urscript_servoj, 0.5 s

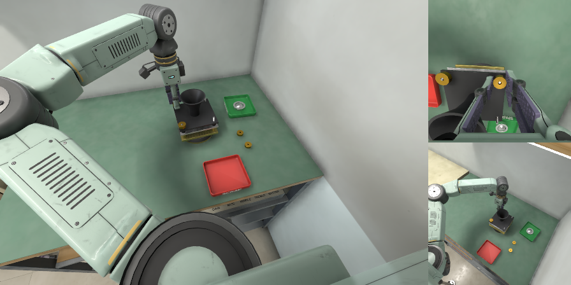R joints -47 111 87 94 69 92 -142, 749 -17 120, 0 0 -100, 100 9 0, 24. Torso joints 596. Base. Head -15 52. Camera 229 -20 519, 60 -16 -79, -26 -96 0
servoj([-0.8259, 1.9306, 1.5183, 1.6319, 1.2074, 1.5992, -2.4848])
rq_move(204)
set_torso([0.596])
set_base([0.000, 0.000, 0.0000])
set_head([-0.2661, 0.9054])

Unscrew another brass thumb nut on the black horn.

servoj([-0.8157, 1.8240, 1.4273, 1.6036, 1.2630, 1.6929, -1.4067])
rq_move(173)
set_base([0.000, 0.000, -0.0001])
